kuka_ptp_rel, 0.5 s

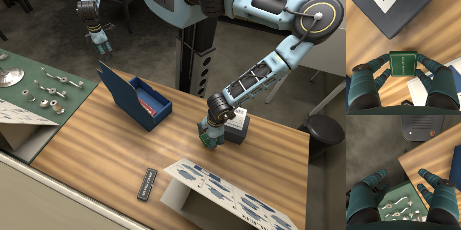R joints 24 56 -52 129 52 -94 -31, 330 -198 130, 0 0 -100, -2 100 0, 63, tips 19 -41 131, 19 38 131, -19 39 131, -19 -38 131. L joints 66 110 -117 122 66 -45 -81, 203 456 70, 0 0 -100, 20 98 0, 52, tips 19 33 131, 19 -34 131, -19 -34 131, -19 34 131. Torso joints 791. Base. Camera 532 641 776, -33 -43 -84, -80 60 0

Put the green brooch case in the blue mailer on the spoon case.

R: PTP_REL {A1 -0.13, A2 0.05, A3 -0.08, A4 -0.02, A5 -0.16, A6 0.18, A7 0.00}
R: GRIP(44.1)
R: SET_thumb({thumb_x 0.0, thumb_y 7.4, thumb_z 0.1})
R: SET_index({index_x 0.0, index_y -7.3, index_z -0.7})
R: SET_middle({middle_x 0.0, middle_y -6.5, middle_z -0.3})
R: SET_ring({ring_x 0.0, ring_y 6.0, ring_z -0.3})
L: PTP_REL {A1 2.65, A2 -10.17, A3 1.48, A4 9.26, A5 -7.36, A6 -10.05, A7 0.67}
L: GRIP(37.1)
SET_torso({t1 1.1})
